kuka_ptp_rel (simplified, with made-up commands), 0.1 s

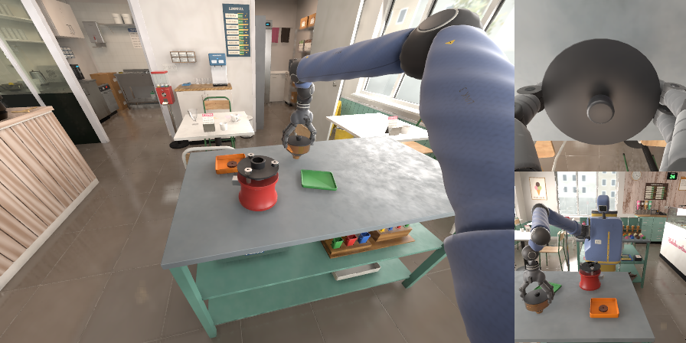R joints 120 24 -134 65 -74 37 36, 965 -339 933, 0 0 -100, 1 100 0, 125, tips 0 -75 177, 15 72 178, -15 72 178. Torso joints 501. Camera 145 -16 1334, 82 -10 -57, -12 -99 0

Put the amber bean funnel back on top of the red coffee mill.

PTP_REL {A1 0.38, A2 -0.08, A3 -0.01, A4 -0.10, A5 -0.42, A6 0.27, A7 -0.27}
GRIP(109.8)
